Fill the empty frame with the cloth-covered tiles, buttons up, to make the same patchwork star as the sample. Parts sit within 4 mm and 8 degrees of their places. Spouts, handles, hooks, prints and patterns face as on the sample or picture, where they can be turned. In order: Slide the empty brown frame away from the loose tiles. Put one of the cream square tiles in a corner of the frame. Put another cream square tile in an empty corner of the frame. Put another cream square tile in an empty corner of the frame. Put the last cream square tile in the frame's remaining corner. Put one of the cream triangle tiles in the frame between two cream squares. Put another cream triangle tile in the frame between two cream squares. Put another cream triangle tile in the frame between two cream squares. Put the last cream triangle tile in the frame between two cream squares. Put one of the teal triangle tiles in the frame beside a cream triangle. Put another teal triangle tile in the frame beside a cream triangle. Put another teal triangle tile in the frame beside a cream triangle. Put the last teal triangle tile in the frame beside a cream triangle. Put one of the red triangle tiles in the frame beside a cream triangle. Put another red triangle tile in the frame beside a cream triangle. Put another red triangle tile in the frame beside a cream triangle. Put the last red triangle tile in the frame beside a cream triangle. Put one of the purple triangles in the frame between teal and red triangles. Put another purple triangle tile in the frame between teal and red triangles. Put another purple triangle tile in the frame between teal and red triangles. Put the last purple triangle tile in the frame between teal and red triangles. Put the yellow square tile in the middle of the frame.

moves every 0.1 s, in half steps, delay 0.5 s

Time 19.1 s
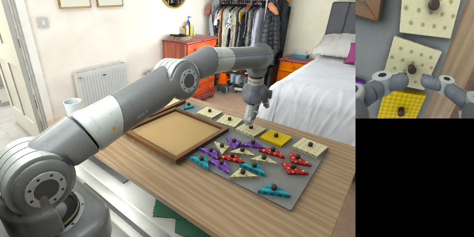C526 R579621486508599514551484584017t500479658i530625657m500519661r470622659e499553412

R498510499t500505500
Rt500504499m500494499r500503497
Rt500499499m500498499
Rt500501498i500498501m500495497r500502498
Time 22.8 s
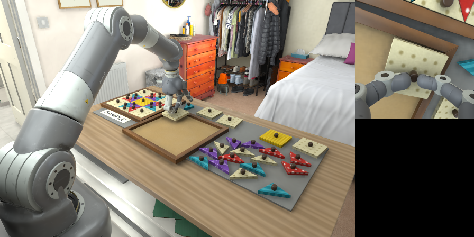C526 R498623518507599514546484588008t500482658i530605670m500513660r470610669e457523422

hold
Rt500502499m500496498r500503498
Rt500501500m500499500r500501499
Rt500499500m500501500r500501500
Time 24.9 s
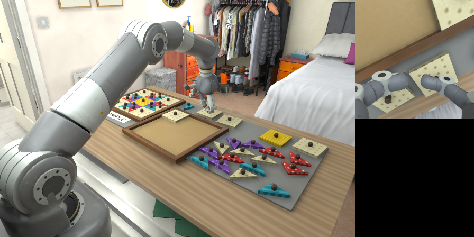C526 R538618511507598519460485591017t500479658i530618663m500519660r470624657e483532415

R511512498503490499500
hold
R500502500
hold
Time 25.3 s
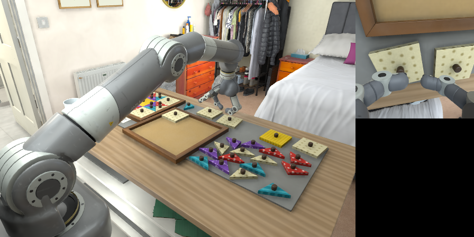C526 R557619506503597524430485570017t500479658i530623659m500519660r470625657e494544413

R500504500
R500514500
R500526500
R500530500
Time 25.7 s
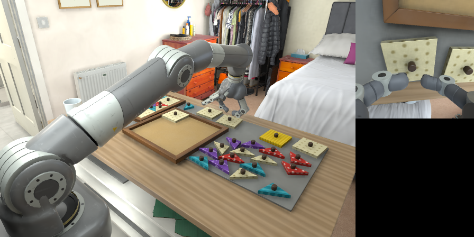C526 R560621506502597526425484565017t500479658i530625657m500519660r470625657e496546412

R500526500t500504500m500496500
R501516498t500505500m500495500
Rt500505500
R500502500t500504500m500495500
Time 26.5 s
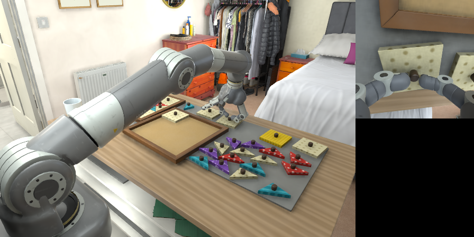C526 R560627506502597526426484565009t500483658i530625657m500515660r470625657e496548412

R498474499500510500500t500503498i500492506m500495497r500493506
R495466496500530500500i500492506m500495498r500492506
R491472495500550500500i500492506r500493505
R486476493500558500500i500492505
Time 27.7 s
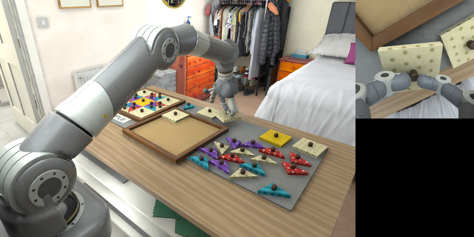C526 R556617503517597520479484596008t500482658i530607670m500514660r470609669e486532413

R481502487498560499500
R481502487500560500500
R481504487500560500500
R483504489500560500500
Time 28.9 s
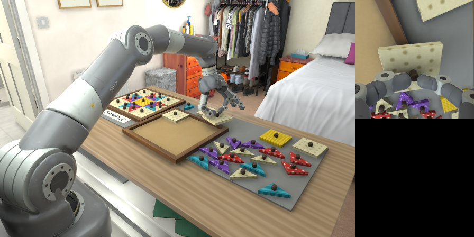C526 R543616494521597485594484529008t500482658i530605671m500514660r470606671e469536427

R479502482499560502500
R480506480500560500500
R481506482500558500500
R484506486500554500500
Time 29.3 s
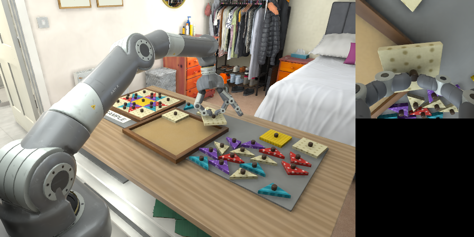C526 R539616491514597478598484489008t500482658i530605671m500514660r470606671e469541429

R487510489499548502500
R492508493499528502500
R497504497500508500500
hold
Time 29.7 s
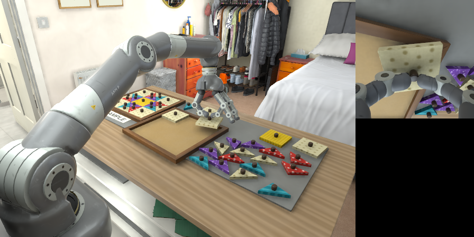C526 R534617487502597474582484446008t500482658i530605671m500514660r470606671e470543429

hold
R500516500
R500528500
R500532500
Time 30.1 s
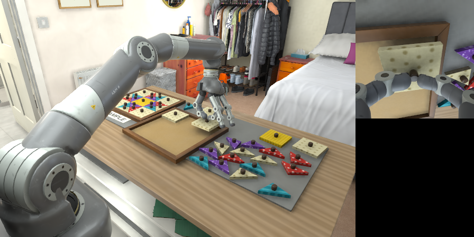C526 R532618485494597475563484424008t500482658i530605671m500514660r470606671e470543429

R500526500
R504518499
R506512500
R504508499
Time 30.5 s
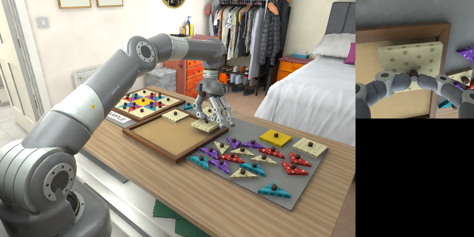C526 R531621485494597475564484425008t500482658i530605671m500514660r470606671e470544429

R501506498
R501504498
hold
hold
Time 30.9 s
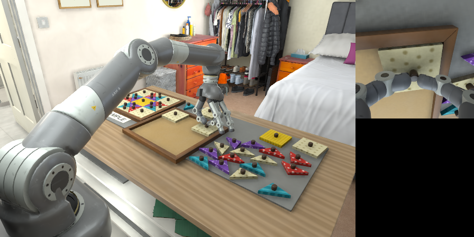C526 R532625485494597475564484425008t500482658i530605671m500514660r470606671e471545430

Rt500502500m500497499
Rt500500501m500499500
Rt500498500m500502500
R500500500t500497500m500503500
R503484499501500498500t500496500m500504500
R508468496t500498500i500505497m500504500r500505497
R535466485504496495500i500512493r500512492
R570474472510492491500i500515490r500514490
R592486463513492488500i500512491r500512491
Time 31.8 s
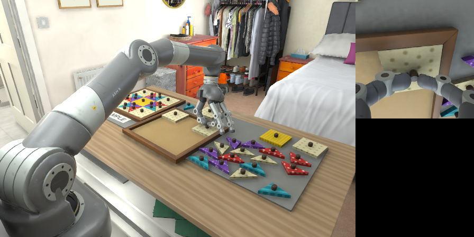C526 R532625485494597475564484425009t500482658i530605671m500514660r470606671e471545430

R600496460514490486500i500507494r500508493
R604502459514488484500r500505496
R606502460517488483500r500503497
R607502458518488481500i500504496e519474471
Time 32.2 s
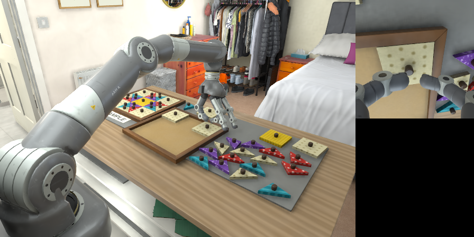C526 R538619483498597477565484426016t500479658i530614666m500518661r470613666e473541427

R605502457518488481500r500501499
R604502459520488482500i500503497
R607502458520488482500i500505496
R608502456519488483500
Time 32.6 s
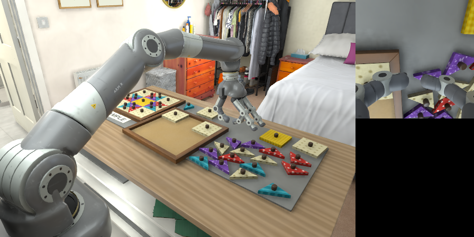C526 R561618474510599488569484429016t500479658i530621660m500519661r470624658e479536420

R607502458521488484500i500503497
R607502458521488484500
R604504459518490485500
R598508464516490487500
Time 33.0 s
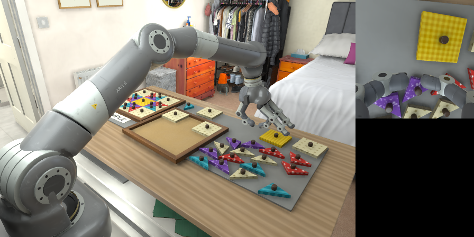C526 R584618465523597502573484434016t500479658i530621660m500519661r470625657e486533413

R586510468515492488500
R562514476512494491500
R535518487
R514514497503498497500
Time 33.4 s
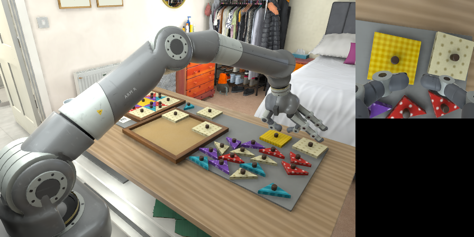C526 R608618456533593518577484439016t500479658i530625657m500519661r470625657e499536402

hold
hold
hold
R501516503
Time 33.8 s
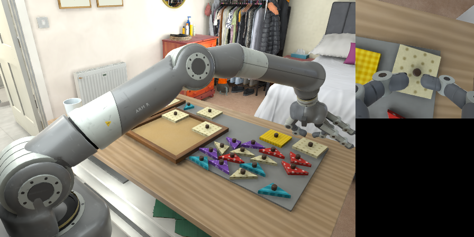C526 R624620450537589527580484442016t500479658i530625657m500519661r470625657e508544395

R501528503
R500530500
R501524498t500504500m500495500
R499518497t500505500m500494500
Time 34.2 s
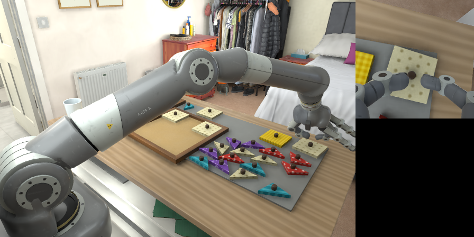C526 R625621450538588528580484442016t500479658i530625657m500519661r470625657e508544395

R500512500t500505500
Rt500504500m500494500
Rt500499499m500498499
Rt500501498i500496503m500495497r500496503
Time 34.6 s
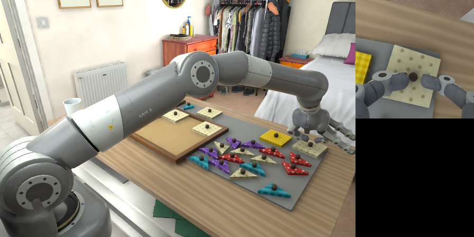C526 R625625450538588528580484442016t500479658i530625657m500519661r470625657e509545395

R500500500i500493506r500493506
R498484499t500503498i500493506m500495497r500493506
R494466500500494500500i500492506r500492506
R468454505500478500500i500492506r500492506
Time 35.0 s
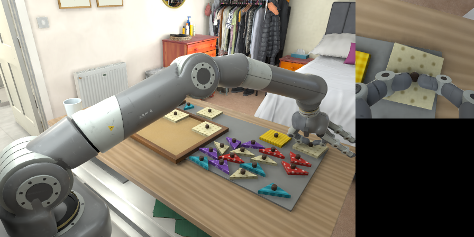C526 R625627450538588528580484442008t500483659i530625657m500514662r470625657e509546395

R438454512500462500500i500492506r500492506
R411468516500452500500i500492505r500492505
R394490521500444500500
R390502522499440502500
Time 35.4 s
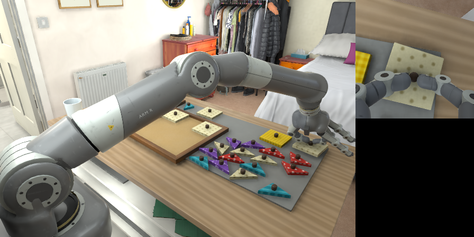C526 R625623450537588529581484443008t500482658i530617663m500513660r470617663e509544394

R392502520499440502500i500498501r500498501
R394502521499438502500
R398502522499438504500
R403504522499440504500
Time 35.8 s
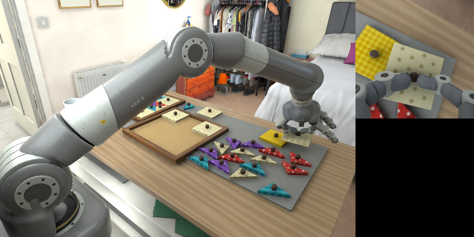C526 R607616454526588540595483475008t500482658i530607669m500513660r470608669e502527388

R403504520501438504500
R405502521501438503500
R407502521499440502500
R407504521499440502500
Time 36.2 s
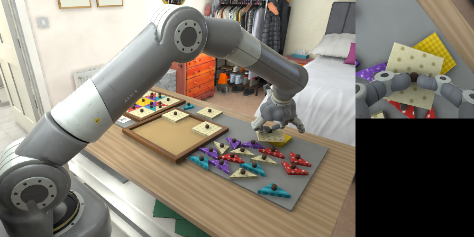C526 R583616459505588547596483521008t500482658i530606670m500513660r470606670e499519381

R406504523499438502500
R407504521497438501500
R406502523497438501500
R406502525499438504500
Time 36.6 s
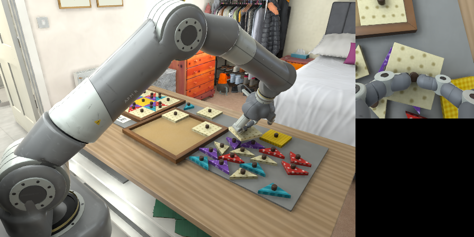C526 R561616464483588544577483562008t500482658i530606670m500513660r470606670e499518380

R406504523499440502500
R404504523497440501500
R402504524497440501500
R399504527499438502500
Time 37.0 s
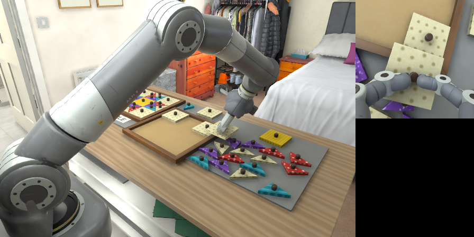C526 R540616469465588531540484590008t500482658i530606670m500513660r470606670e498518384

R397502526499438502500
R395502525498440499500
R392502527498440499500
R388502527499442502500
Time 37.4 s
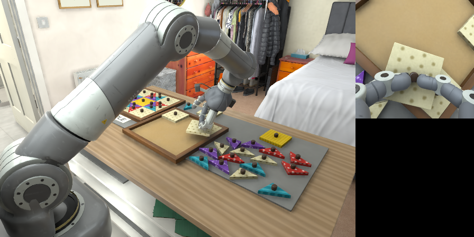C526 R518616473455588512495484599008t500482658i530606670m500513660r470606670e495520391

R388502527499444502500
R393502525500448500500
R404506523500456500500
R431510515500470500500
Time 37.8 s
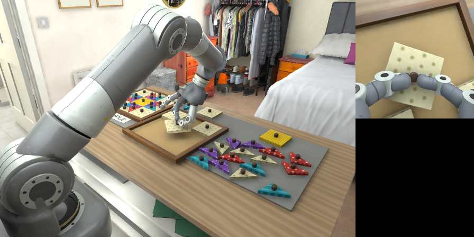C526 R498617478454588492455484588008t500482658i530606670m500513660r470606670e490522399

R459510508500482500500
R482506502500490500500
hold
hold
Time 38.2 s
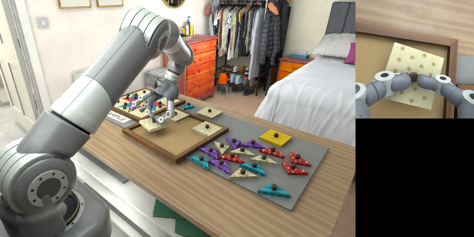C526 R474617484461588474423484562008t500482658i530606670m500513660r470606670e481524410

R502502501
R502504501
R500516500
R500528500
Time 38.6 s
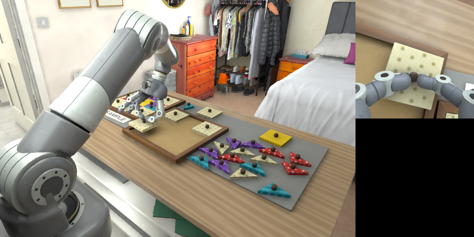C526 R465618485465588469416485551008t500482658i530606670m500513660r470606670e476525415

R502530501
R500526500
R496518499
R494512498
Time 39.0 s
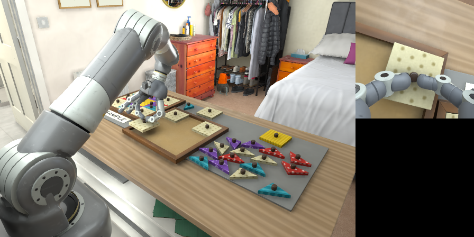C526 R466619485465588469416484552008t500482658i530606670m500513660r470606670e476525415

R496508501
R497506501
R500504500
R500504500
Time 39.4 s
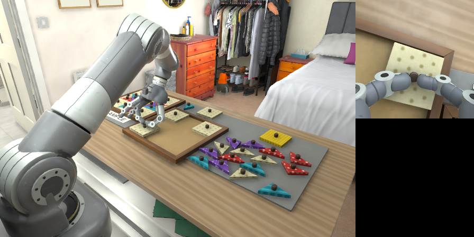C526 R466624485465588469416485552008t500482658i530606670m500513660r470606670e477528416

hold
hold
Rt500502499m500498499
Rt500499500m500499500
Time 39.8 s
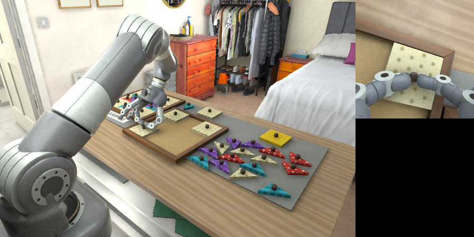C526 R465626485465588469416485552008t500482658i530606670m500514660r470606670e477528416

Rt500498500m500502500
R500500500t500497500m500503500
R502484501t500496500m500504500
R508468503503502499500t500498500i500507496m500504500r500507496
R534466519508504495500i500512492r500512492
R564472536517504489500i500513491r500513491
R585486548522506487500i500512491r500511491
R594496551524508486500r500508494
R597502555525508484500i500505496r500505496
R599502555528508482500r500503498
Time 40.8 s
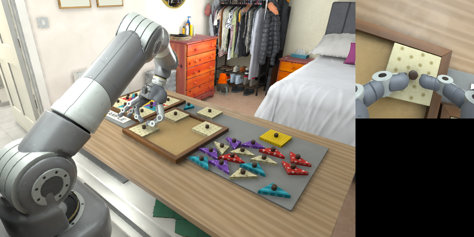C526 R465622486465589470416484552015t500479658i530607670m500517660r470607670e477527415

R596502557530508481500
R597502555531508479500i500501499r500502498
R597502555531510479500
R596502557528510481500r500501499
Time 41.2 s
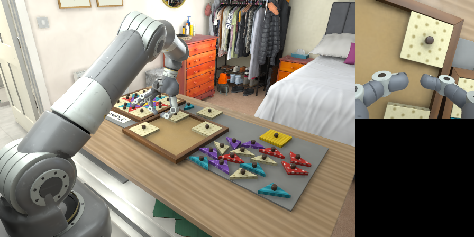C526 R483618496472595485417484553017t500479658i530622659m500519661r470622659e479527414

R596502557528508481500r500502498
R596504557528506481500
R588506551525506484500
R577510545520506486500
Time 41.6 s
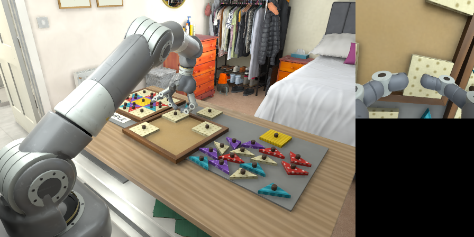C526 R508618510487599509418484556017t500479658i530624658m500519661r470624658e484530413

R554516533515504488500
R531520520512502491500
R514512509
R503506503
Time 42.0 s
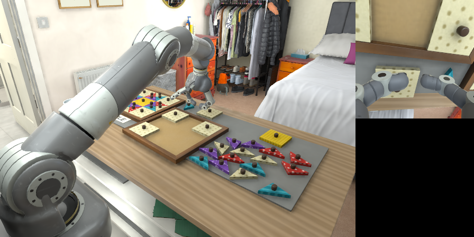C526 R529618523502596528420484557017t500479658i530624657m500519661r470623659e488538414

hold
hold
R498514499
R498526499
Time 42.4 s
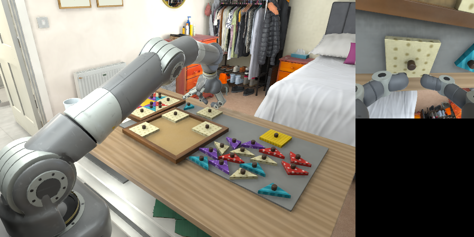C526 R540621529509592537420484558017t500479658i530624657m500519661r470623659e490543416

R497530501
R500526500t500504500m500495500r500502498
R500518500t500505500
Rt500505500m500494500
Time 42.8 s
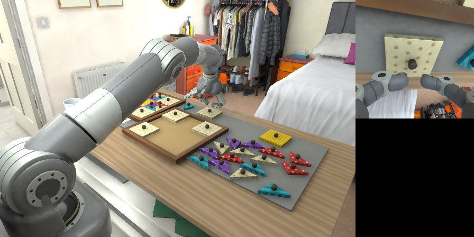C526 R540621529509592538420484558017t500479658i530624657m500519661r470623659e490543416

R500504500t500504500m500494499
Rt500499500m500499499
Rt500501498i500497502m500496497r500501499
R500502500500502500500i500493506r500498502
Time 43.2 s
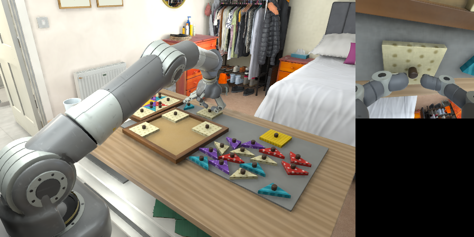C526 R540626529509592538420484558015t500479658i530624657m500518661r470623659e491544416

R499484497500504500500t500502499i500493506m500495498r500496504
R498466495500510500500i500492506r500495504
R488454481500530500500i500492506r500496503
R476456466500550500500i500492506m500496498r500496503
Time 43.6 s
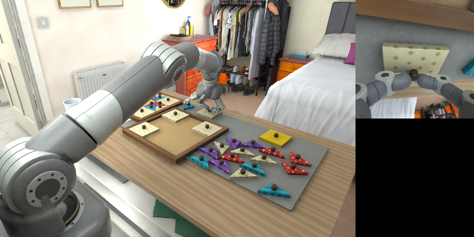C526 R540627529509592538420484558008t500482658i530624657m500514661r470622660e491545416

R470470453500558500500i500492505r500496503
R469486444498560499500t500503498i500495503r500496503e446428485
R471498445498560499500e443442492
R470500449500560500500i500498501r500498501
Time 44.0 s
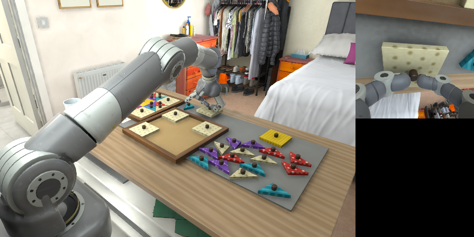C526 R539621527514592536428484567008t500482658i530614665m500513660r470616664e488538415

R469502450500562500500
R471502451497562501500r500499501
R472502454497560501500r500497502
R472502454497560501500
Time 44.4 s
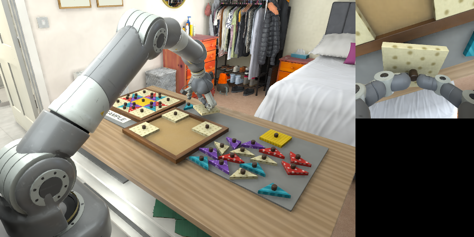C526 R533616517527592528459484590008t500482658i530607670m500513660r470613667e479524412

R474502454498562499500r500501499
R473504456498562499500r500500499
R473504456497560501500
R473504456497560501500r500497502
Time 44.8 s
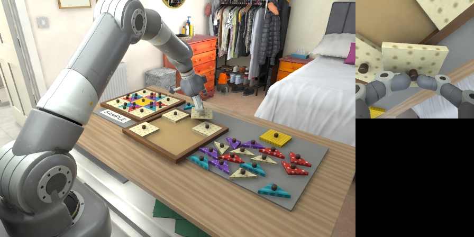C526 R526616505537592512510484598008t500482658i530606671m500513660r470611668e464515413

R476504455500560500500r500497502
R476504455500562500500
R474502454497562501500
R476502455497560501500
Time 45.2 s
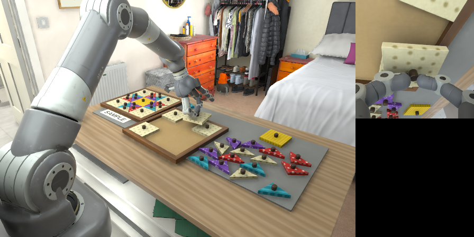C526 R521616495539592496549484586008t500482658i530606671m500513660r470609669e458515415

R474504454499560502500
R475504452499560502500
R475502451499560502500
R476502449499560502500
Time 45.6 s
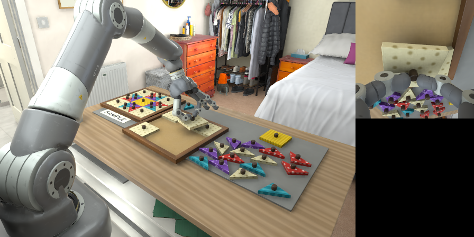C526 R515616483531592477585483549008t500482658i530606671m500513660r470606671e453515417

R475502446497560501500
R473502445497560501500
R472504443499560502500
R474504442499556502500
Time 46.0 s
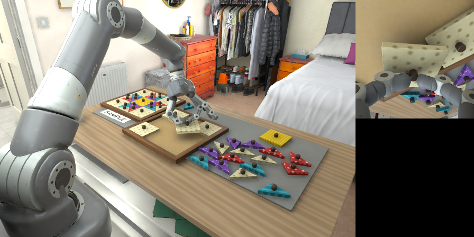C526 R509616472517592466599484506008t500482658i530606671m500513660r470606671e452515417

R477508451499546502500
R485510465500532500500
R492508482500516500500
hold
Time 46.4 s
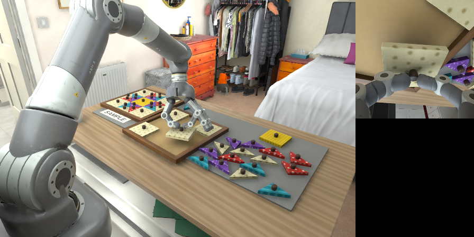C526 R504616462502592461593484466008t500482658i530606671m500513660r470606671e452512415

hold
hold
R500516500
R501528498500498500500
